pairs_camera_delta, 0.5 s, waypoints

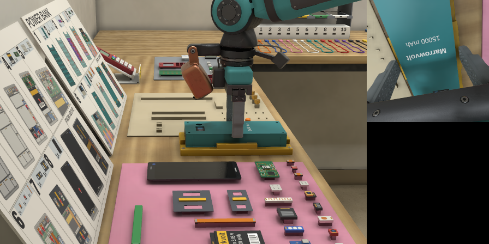R 101 3 1074, -1 95 31, 3 31 -95, 86. Camera 1208, 1 -95 -31

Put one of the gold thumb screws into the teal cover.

position x=+10 y=-47 z=+16 rotation rx=+0.0 ry=-6.5 rz=-2.2 grip=-40
